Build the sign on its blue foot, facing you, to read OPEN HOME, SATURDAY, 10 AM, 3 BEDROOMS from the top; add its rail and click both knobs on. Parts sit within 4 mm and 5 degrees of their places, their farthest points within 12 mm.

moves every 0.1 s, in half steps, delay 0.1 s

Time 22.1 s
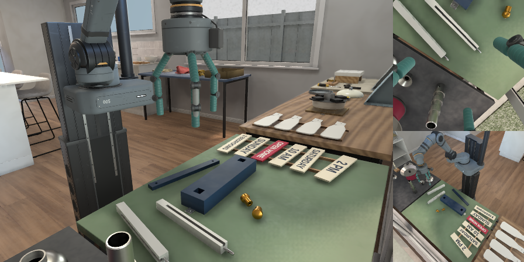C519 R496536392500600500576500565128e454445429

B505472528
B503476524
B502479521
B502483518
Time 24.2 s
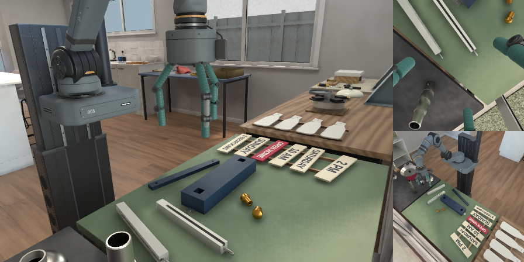C519 R498542390500600500567500575128e451451420

R500548500e501544498
R500544500e500542500
R500542500e500542500
R500540500e500542500
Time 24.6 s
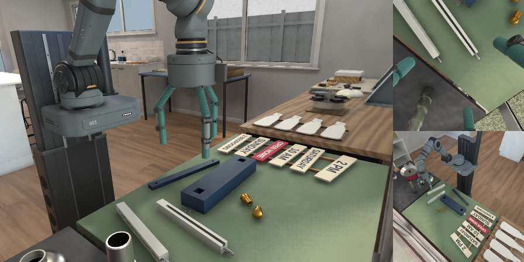C519 R498553390500600500567500575128e451461420

R500540500e500542500
R500540500e500542500
R500542500e500542500
R500540500e500540500
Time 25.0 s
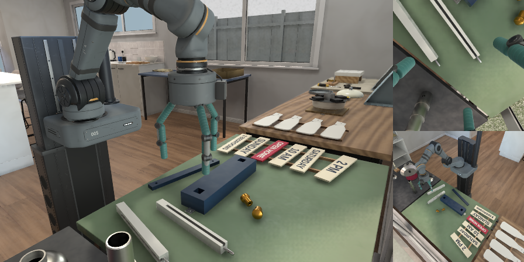C519 R498562390500600500567500575128e451470420

R500538500e500540500
R500536500e499540502
R500528500e497538503
R500514500e499524502
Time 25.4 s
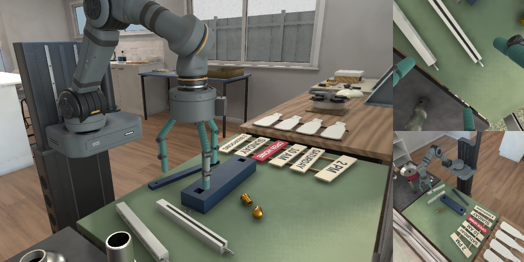C519 R498570390500600500567500575128e451479420

hold
hold
hold
hold
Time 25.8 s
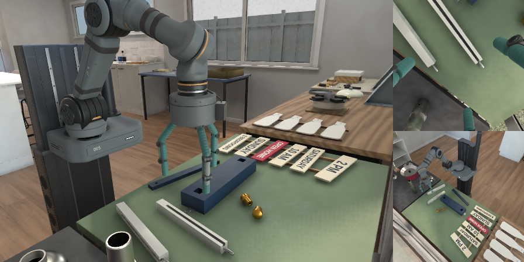C519 R498572390500600500567500575128e451482421

R499504502500500500460
R496514507503502503460
R493526518506502505460
R490544528509504508460
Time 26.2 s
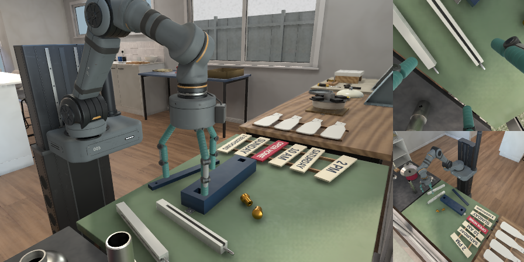C519 R498574391499600502567500574119e451482420

R485560537512506513460
R479574540516508516460
R478580539516508516460
R476574535512508513468
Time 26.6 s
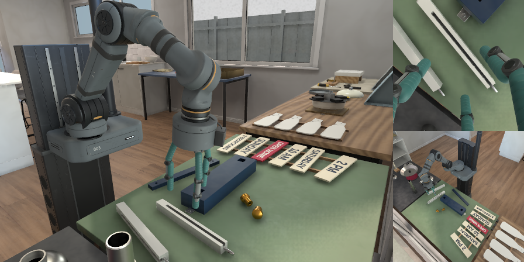C519 R494588399489599512571499571083e457486418

R480564527508506509500
R487546518505504504500
R494530510502502501500
R497514503
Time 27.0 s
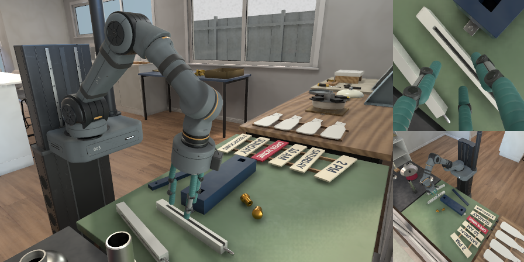C519 R491600404484597518574500568056e463492415

R499504502500500500500
hold
hold
R500516497
R500532494
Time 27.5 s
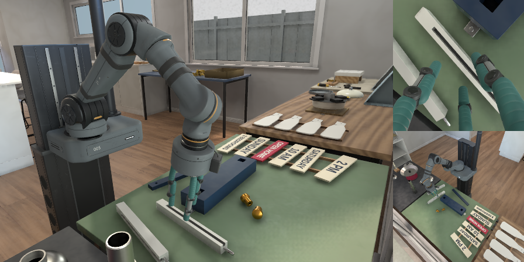C519 R490601404484597518574500568056e463492415

R497540497
R496538502
R493534505
R495528506500500500460
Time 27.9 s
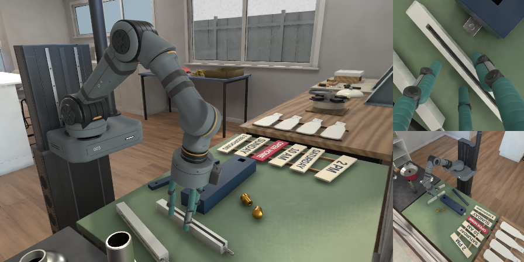C519 R490610404483597518574500568056e466496413

R499516504500500500460
R500508503500500500460
R502502501500500500460
R502500501500500500460
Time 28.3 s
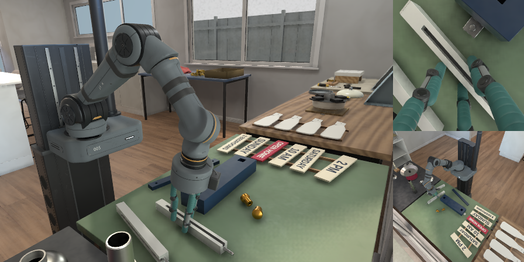C519 R489613405483597518574500568039e467498412

hold
hold
hold
R500498500
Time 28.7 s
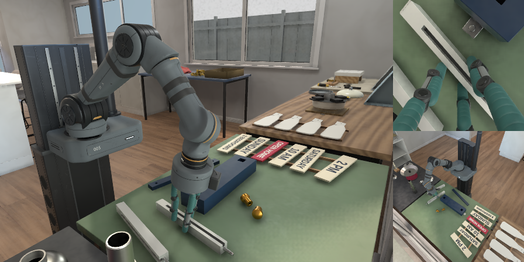C519 R489613405483597518574500568038e468498412

R500490500
R500478500
R500468500
R500466500
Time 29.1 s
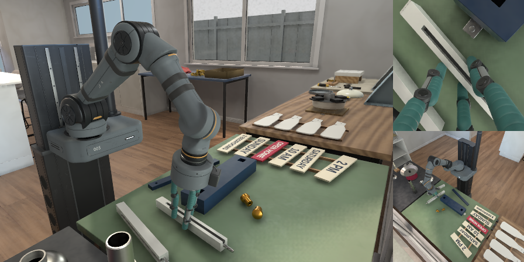C519 R489610405484597518574500568038e467497413

R500470500
R500478500
R500488500
hold
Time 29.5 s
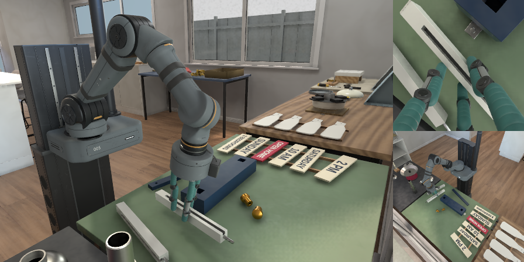C519 R489604405484597518574500568038e464493415

hold
R502484501496502502500
R505464507490504502500
R510446513483508504500
